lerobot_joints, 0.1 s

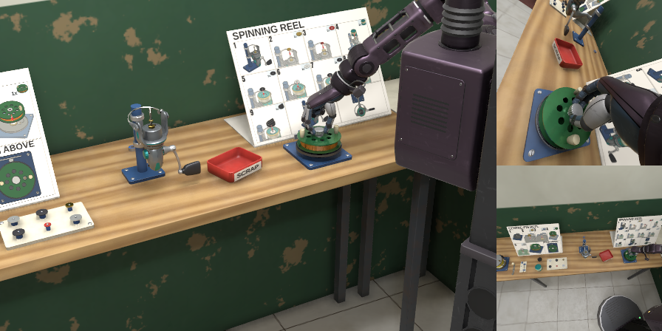R joints 108 54 -145 101 81 -12 17, 506 -228 829, 0 0 -100, 81 59 0, 17, tips 11 25 104, 20 53 105, 5 55 105, -8 35 48, -18 35 43. Torso joints 627. Base. Camera -491 1082 1620, 60 -64 -48, -73 -68 -2
{"j1.pos": 108.4, "j2.pos": 53.6, "j3.pos": -145.0, "j4.pos": 101.2, "j5.pos": 80.7, "j6.pos": -12.2, "j7.pos": 17.2, "grip.pos": 21, "thumb_x.pos": 10.6, "thumb_y.pos": 24.6, "thumb_z.pos": 103.9, "index_x.pos": 19.9, "index_y.pos": 53.4, "index_z.pos": 104.9, "middle_x.pos": 5.2, "middle_y.pos": 55.1, "middle_z.pos": 104.8, "ring_x.pos": -8.1, "ring_y.pos": 35.0, "ring_z.pos": 47.5, "little_x.pos": -18.2, "little_y.pos": 35.2, "little_z.pos": 42.8, "t1.pos": 627.0, "forward.pos": 0.0, "left.pos": 0.0, "turn_left.pos": 0.0}

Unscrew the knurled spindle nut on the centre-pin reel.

{"j1.pos": 103.3, "j2.pos": 56.1, "j3.pos": -136.8, "j4.pos": 97.6, "j5.pos": 106.3, "j6.pos": -17.2, "j7.pos": -17.1, "grip.pos": 3, "thumb_x.pos": 16.1, "thumb_y.pos": 44.9, "thumb_z.pos": 96.8, "index_x.pos": 18.1, "index_y.pos": 42.5, "index_z.pos": 101.3, "middle_x.pos": 5.1, "middle_y.pos": 44.6, "middle_z.pos": 100.7, "ring_x.pos": -9.1, "ring_y.pos": 35.9, "ring_z.pos": 46.5, "little_x.pos": -18.0, "little_y.pos": 35.2, "little_z.pos": 42.7, "t1.pos": 627.0, "forward.pos": 0.0, "left.pos": -0.1, "turn_left.pos": 0.0}
